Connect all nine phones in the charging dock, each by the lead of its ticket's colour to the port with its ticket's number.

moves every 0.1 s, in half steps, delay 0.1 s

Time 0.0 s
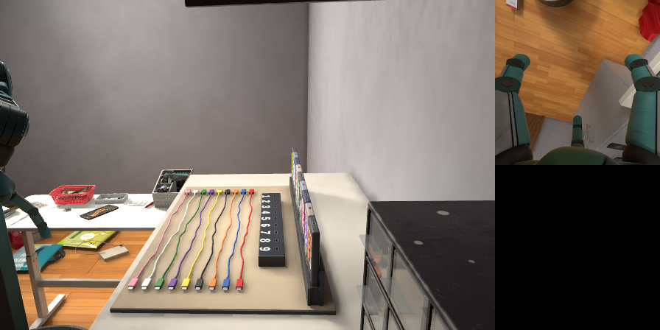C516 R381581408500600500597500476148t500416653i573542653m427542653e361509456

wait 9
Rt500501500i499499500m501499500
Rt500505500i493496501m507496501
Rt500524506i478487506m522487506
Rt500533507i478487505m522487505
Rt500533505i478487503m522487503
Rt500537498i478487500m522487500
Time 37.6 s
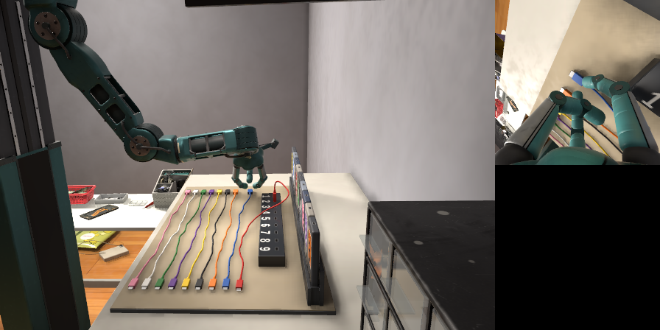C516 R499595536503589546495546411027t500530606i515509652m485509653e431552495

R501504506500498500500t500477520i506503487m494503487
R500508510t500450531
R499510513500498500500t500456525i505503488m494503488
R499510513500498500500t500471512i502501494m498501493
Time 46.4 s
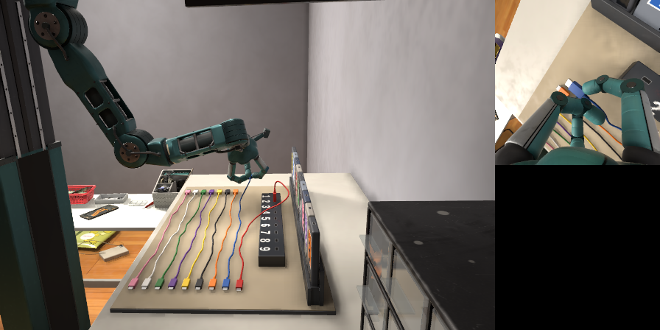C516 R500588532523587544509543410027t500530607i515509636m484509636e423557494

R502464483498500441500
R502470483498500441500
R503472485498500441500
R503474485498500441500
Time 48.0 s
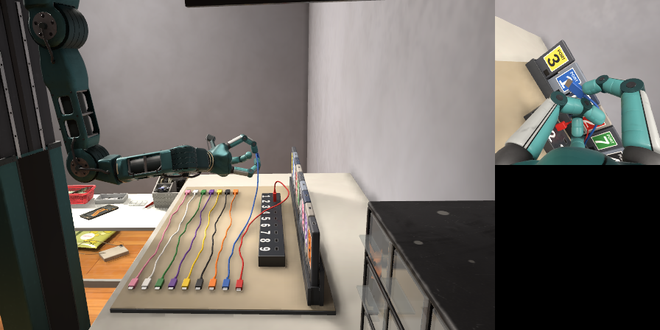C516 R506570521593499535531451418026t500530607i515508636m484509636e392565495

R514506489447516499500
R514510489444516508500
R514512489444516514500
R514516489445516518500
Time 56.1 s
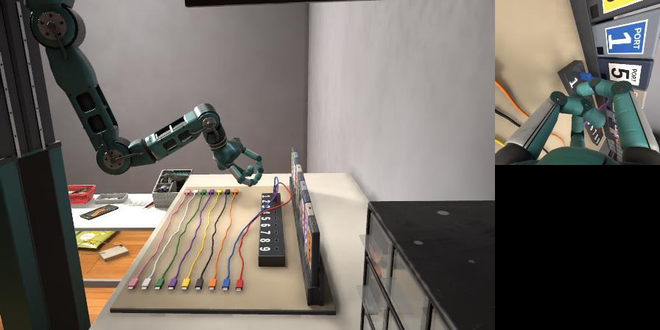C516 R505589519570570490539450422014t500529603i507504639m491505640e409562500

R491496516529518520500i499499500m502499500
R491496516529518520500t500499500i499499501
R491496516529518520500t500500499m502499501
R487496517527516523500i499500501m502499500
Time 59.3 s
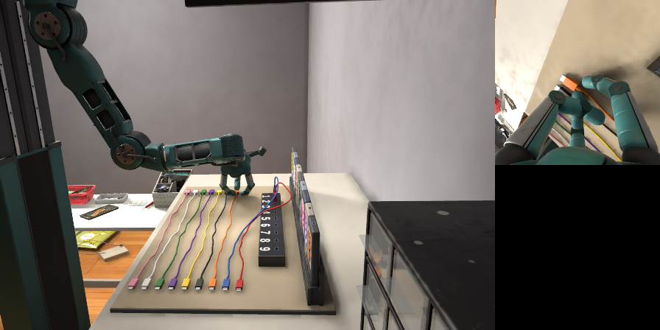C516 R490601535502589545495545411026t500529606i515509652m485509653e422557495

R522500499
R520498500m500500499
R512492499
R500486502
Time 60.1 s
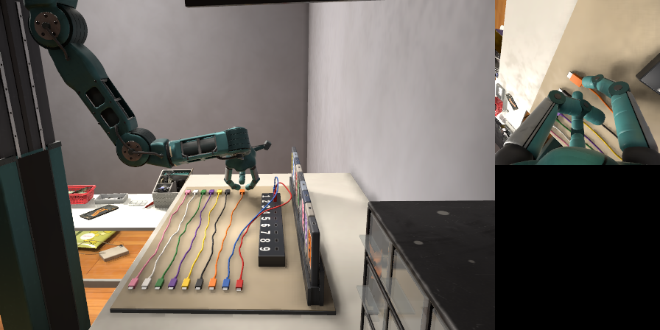C516 R493596536502589545496545411026t500529606i515509652m485509652e426555495

hold
hold
R499504504500498500500t500477520i506504487m494503487
R498508511500496500500t500449531m494503486
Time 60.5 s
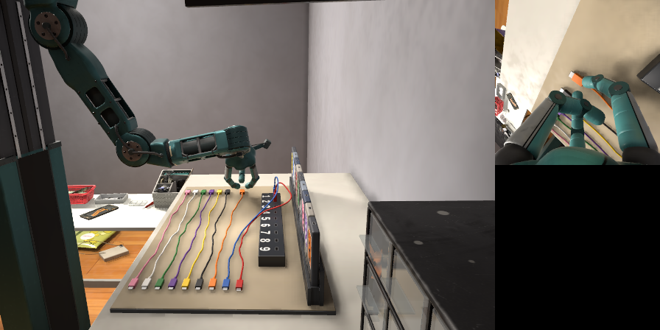C516 R493595536502589545496545411026t500529607i515509652m485509653e425555495

R499512513500494500500t500455527i506503489
R499512513502494500500t500472512i502501494m498501494
R498510511502494500500t500489503m500500497
R500512510500496500500
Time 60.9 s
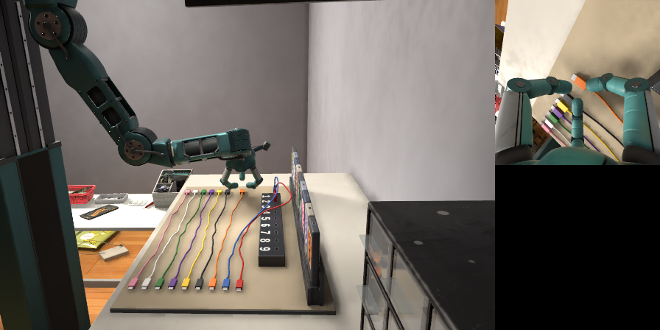C516 R493598539500589546499546411026t500481637i520511638m480511638e426555496

R499518506t500497499
R499524504t500499499
R498526500
R500522500
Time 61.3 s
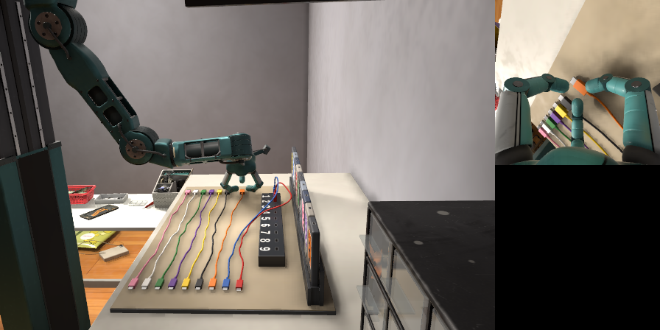C516 R493602540500589546500546411028t500477637i519511637m481511637e427554497

R502516498
R500512500
R500506500
hold
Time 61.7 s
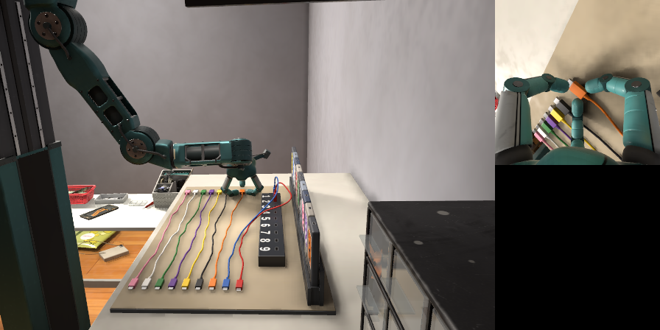C516 R493604540500589546500546411028t500477637i519511636m481511636e428554497

hold
Rt500506500i496498500m505497500
Rt500510500m509495500
Rt500505499i496498500m504498500
Rt500504499i496498500m504498500
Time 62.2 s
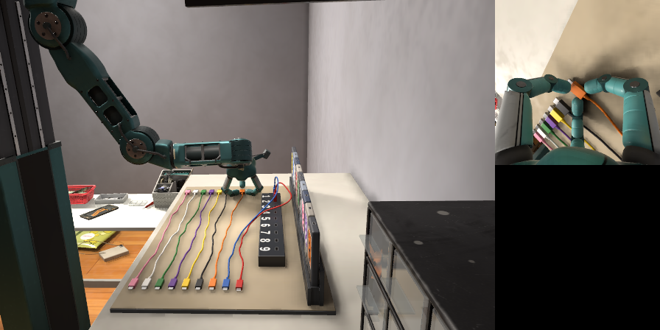C516 R493605540500589545500545411020t500482637i517510636m484509636e428554497

Rt500500499i497499499m503498498
Rt500507496i489494493m511493492
Rt500513490i481489484m520489483
Rt500516486i475486476m525485474
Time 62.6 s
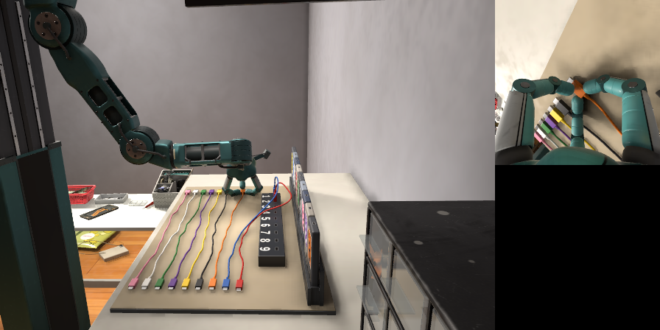C516 R493605540500589545500545411016t500486636i516509637m486508637e428554497

Rt500511491
Rt500503499m525485475
Rt500498505i476486478m524486477
Rt500496506i478487481m522487480
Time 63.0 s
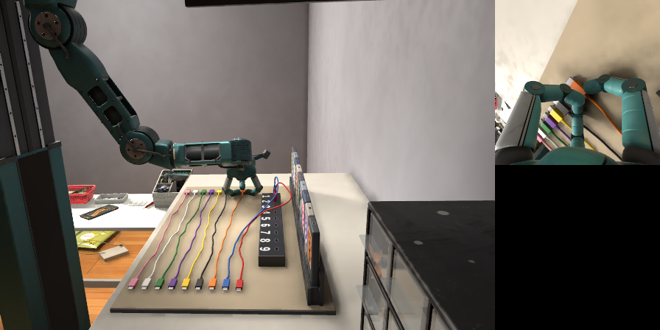C516 R493605540500589545500545411008t500502623i516509636m486508637e428554497

Rt500496504i480489484m520488483
Rt500496502i482490486m518490485
Rt500496501i484491488m516491487
Rt500497501i485491489m515491488
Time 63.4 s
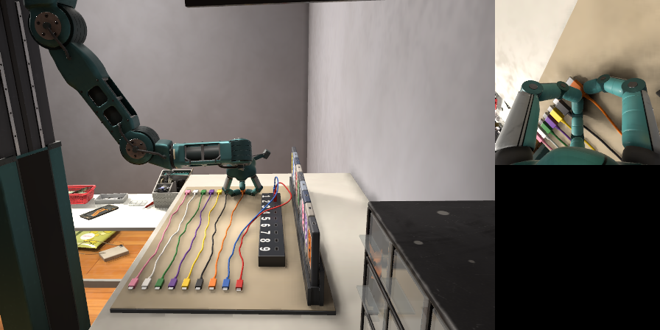C516 R493605540500589545500545411009t500497629i516509636m486508637e428554497

Rt500499500i484491487m516491486
Rt500517493
hold
Rt500517492
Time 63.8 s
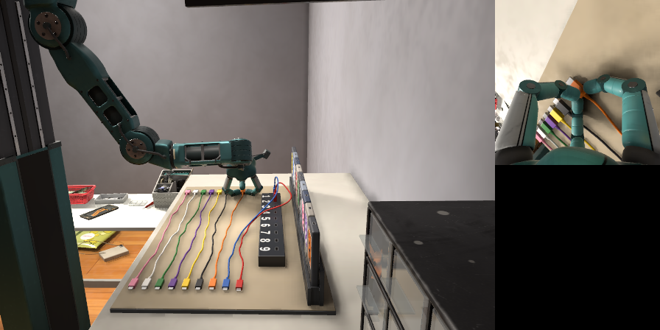C516 R493605540500589545500545411008t500498629i516509636m486508637e428554497

Rt500517488
Rt500516487
Rt500514486
hold
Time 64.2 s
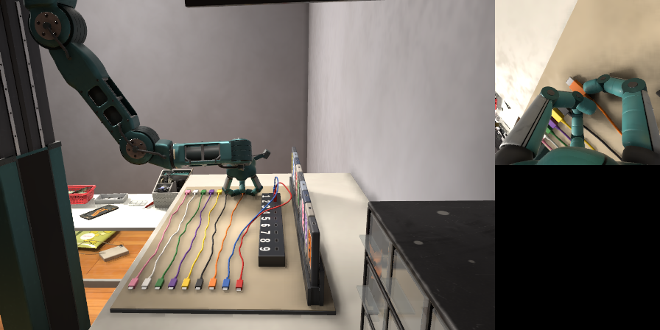C516 R493605540500589545500545411021t500522615i516509636m486508637e428554497

hold
hold
hold
R499476484
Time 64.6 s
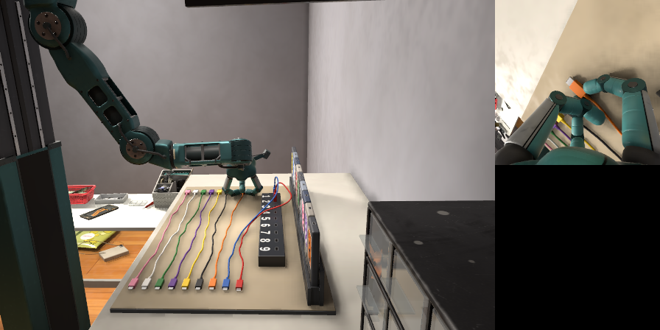C516 R493605540500589545500545411026t500530606i516509636m486508637e428554497

R499448465499498496500
R500426445499498478500
R499424431499500459500
R498432427499500447500
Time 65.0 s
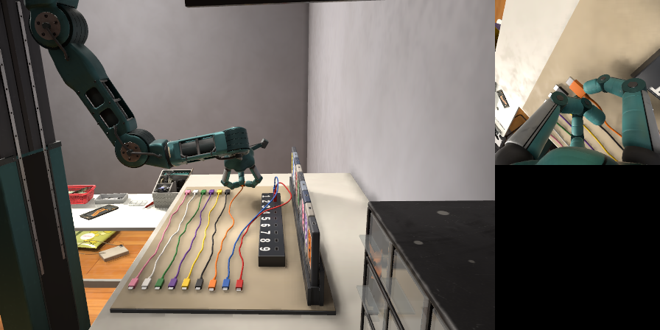C516 R493594532509589545505545411026t500530606i516509636m486508637e425556495

R499446431498500443500
R503458436498500441500
R505464438498500441500
R505468438498500441500
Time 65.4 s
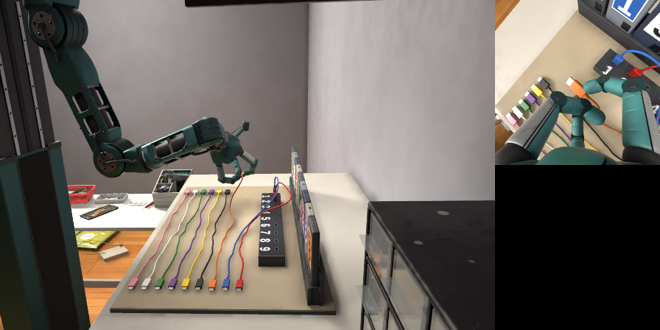C516 R494583517543579543522537410026t500530606i516509636m486508637e412561491

R505472438498500441500
R505476440497500439500
R508478441495498440500
R508482441491496441500
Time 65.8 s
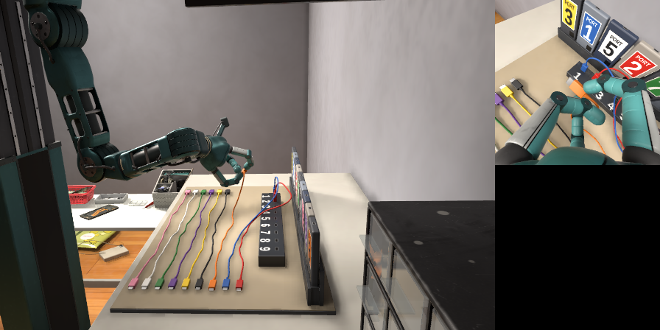C516 R496576505572555541535523409026t500529606i516509636m486508637e402563490

R508484441486494444500
R508486441480494445500
R510488441476496446500
R510490441472496447500
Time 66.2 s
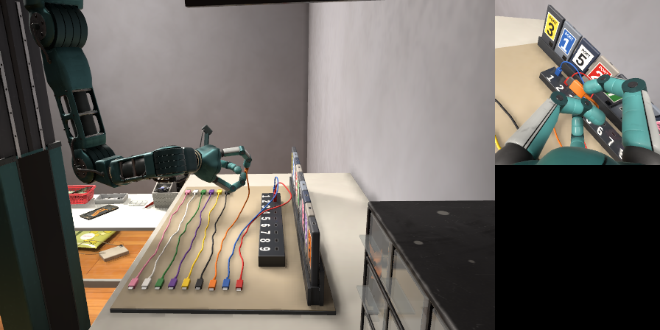C516 R497572493587528540543497410026t500530606i516509636m486508637e399564488

R512492440468498448500
R514494440463502453500
R514496440460504456500
R515498435457508462500
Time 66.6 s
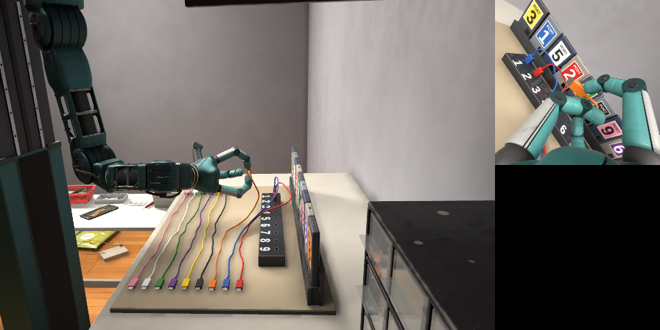C516 R500570480593505537536461415026t500530606i516509636m486508637e400563485

R516500433453512471500
R518502431448514485500
R518504433444516498500
R517510437443518510500
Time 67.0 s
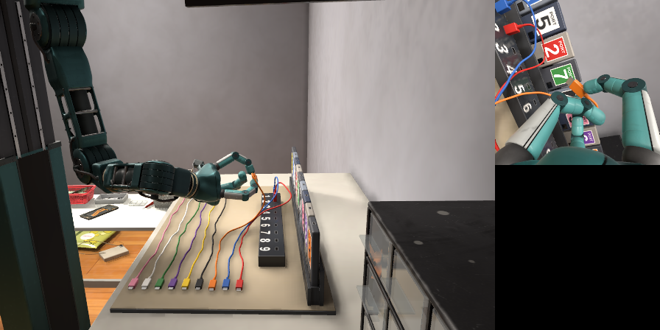C516 R503571466595501530522429432026t500530606i516509636m486508637e402562481

R516512441444518514500
R517516447445516518500
R516520451445514520500
R517522457445512522500
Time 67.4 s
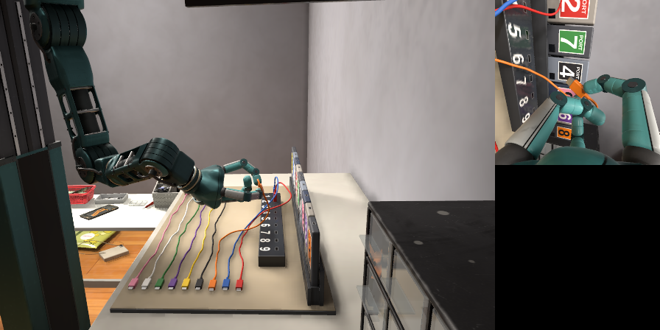C516 R506574454597520515524411462026t500530606i516509636m486508637e405561480

R518528459445510522500
R519538463445508522500
R520552469451508521500
R522562479468506513500
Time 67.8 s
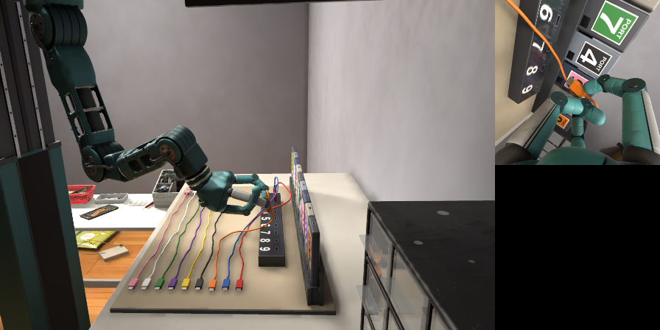C516 R510581445593537498537407495026t500529606i516509636m486508637e409560480

R520566489
R511550496
R504526499
hold
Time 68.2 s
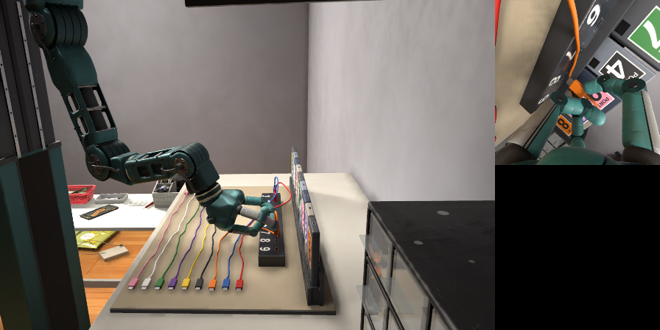C516 R513592443591541492541409504026t500530606i516509636m486508637e411560481

hold
hold
hold
hold
R500504498
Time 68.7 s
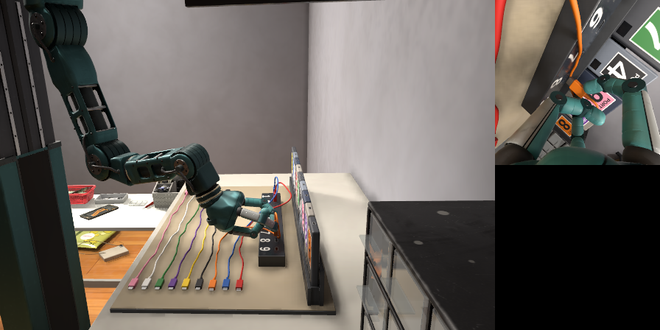C516 R513593443591541492541409503026t500530606i516509636m486508637e411560481

R500506498
R500506500
R500504500
hold
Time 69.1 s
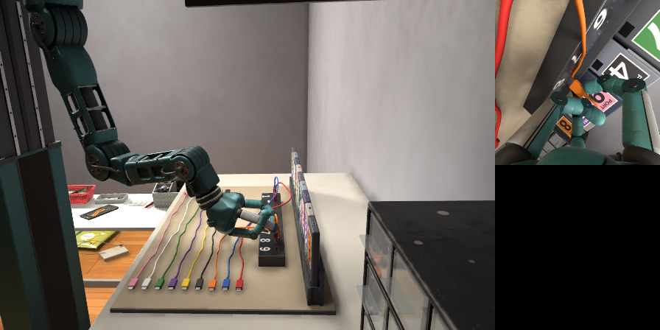C516 R513594443591541492541409503026t500530606i516509636m486508637e411560481

R498502500
R500502500
R502504500
hold
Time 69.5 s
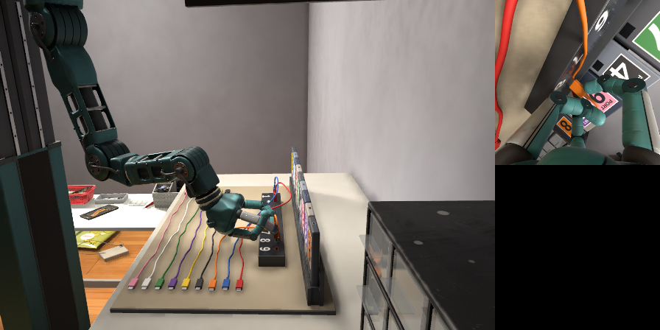C516 R513594443591541492541409503026t500530606i516509636m486508637e411560481

R500504500
hold
R500506500
hold
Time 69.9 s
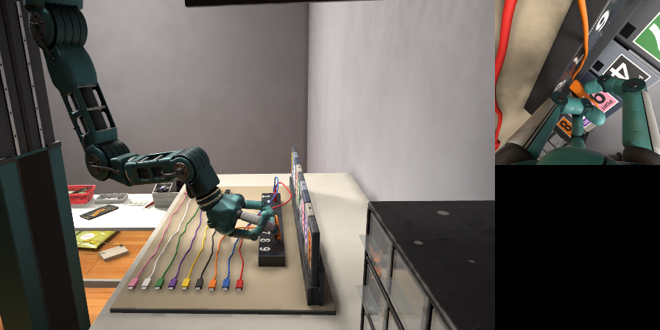C516 R513594443591540492541409503026t500530606i516509636m486508637e411560481

hold
hold
R500506500500500502500
R500508500501500504500
R500510500
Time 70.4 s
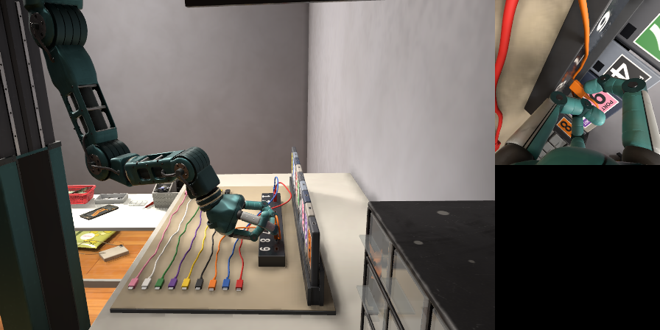C516 R513595443591541492541409503026t500530606i516509636m486508637e411560481

R500512500499500504500
R500512500499500506500
R498514500
R498516500
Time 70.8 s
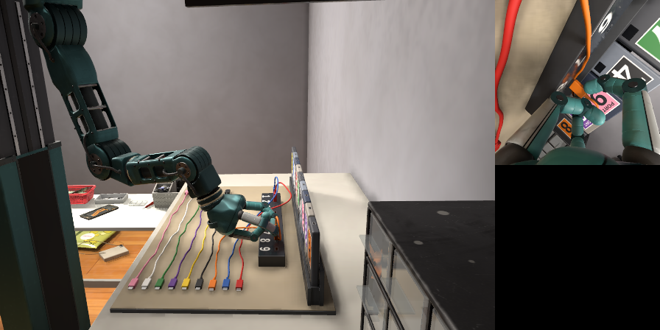C516 R513595443590543492543410504026t500529606i516510636m486508636e412559481

R498518500
R500516500
R498516500
R498516502
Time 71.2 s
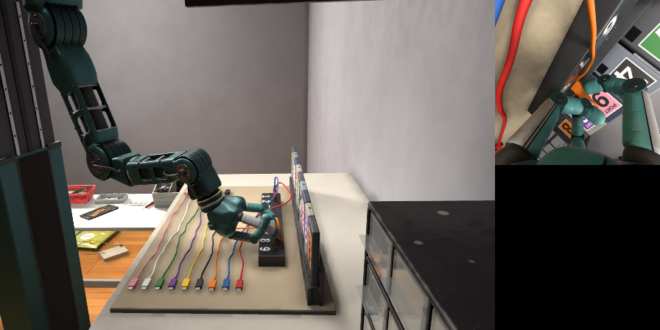C516 R513596442590543492543410503026t500530606i517510636m486508636e412559481

R500514502
R500512502
hold
hold
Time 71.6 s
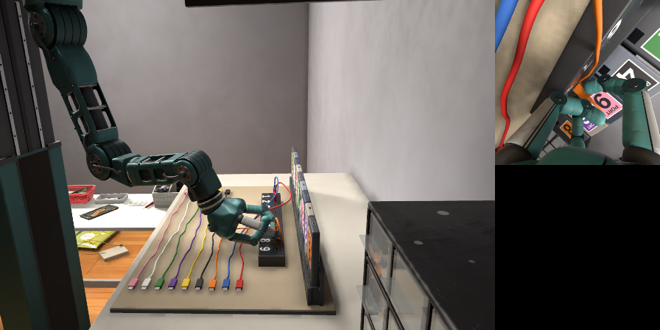C516 R513598442590543492544410503027t500530606i517510636m486508636e412559481

Rt500498497
Rt500495500
Rt500493503
Rt500492504
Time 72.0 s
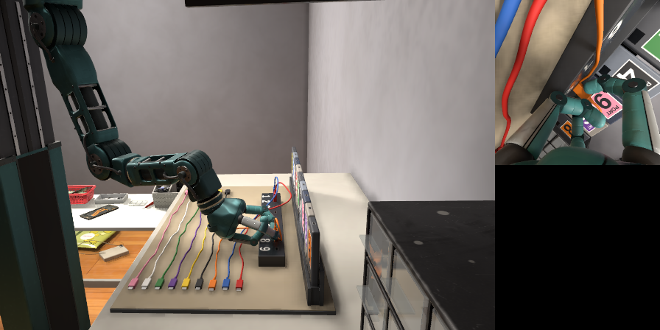C516 R513598442590543492544410503025t500528603i516509636m486508636e412559481

Rt500493502
hold
hold
R502506502t500501500i490494493m510494492
R502502502
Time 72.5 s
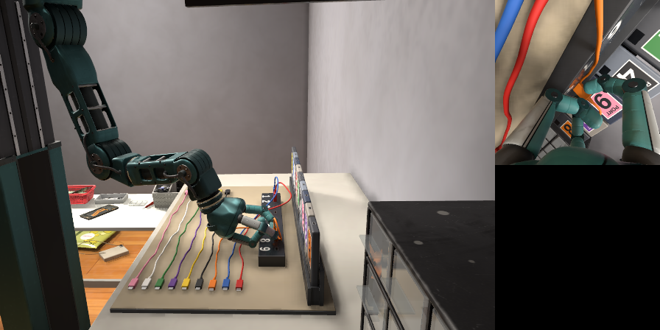C516 R513598443589544492545411503022t500523600i516510636m486508636e412559481

hold
Rt500501500
hold
Rt500501500i494496496m506496496
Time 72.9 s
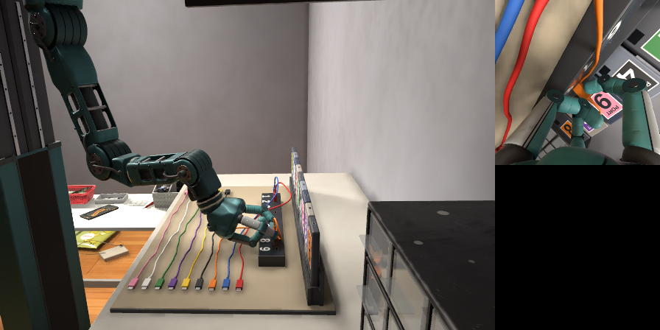C516 R513598443589544492544410503023t500524601i516509636m486508636e412559481

Rt500501499i501500500m499500500
Ri499500500m500500501
Rt500500499m501500500
hold
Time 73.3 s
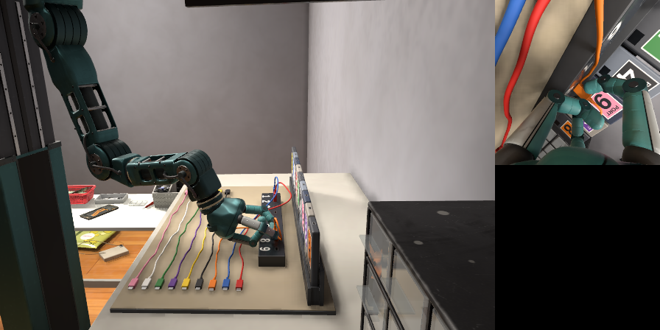C516 R513598443589544492544410503024t500525600i517510636m486508637e412559481

Rm501500500
hold
hold
hold
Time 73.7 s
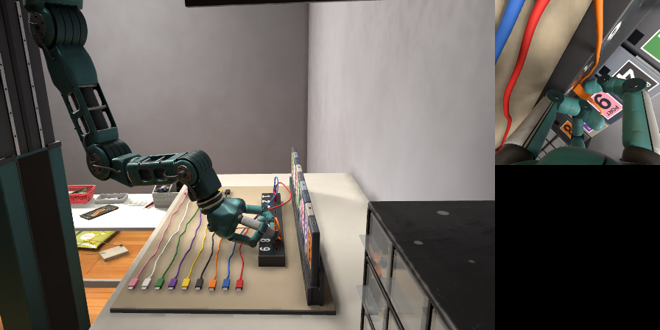C516 R513598443590544492544410503024t500525599i516509637m486508637e412559481

hold
hold
R494498499i498499501m502499501
R484496501
R474496502
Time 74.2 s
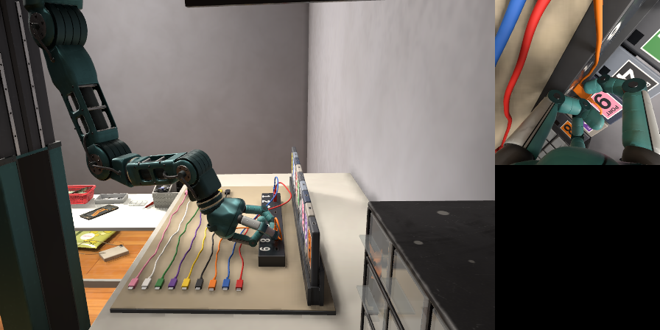C516 R512598443590544492544410503023t500525599i516509637m486508638e412560481

R467496501i498499501m502499501
R459488501502500502500i498499501m502499501
R457480501507500503500i498499501m502499501
R480470502509500504500i498499501m502499501
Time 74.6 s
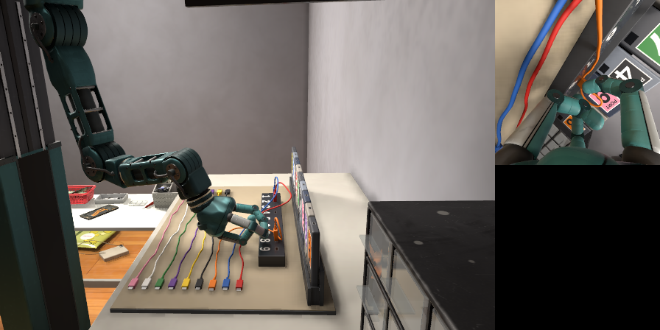C516 R506596443589544493545411503021t500525599i515508639m488507639e407561483

R509468502509500504500i498499500m502499500
R519476502505500503500i498499500m502499500
Ri498499500m502499500
Ri498499501m502499501
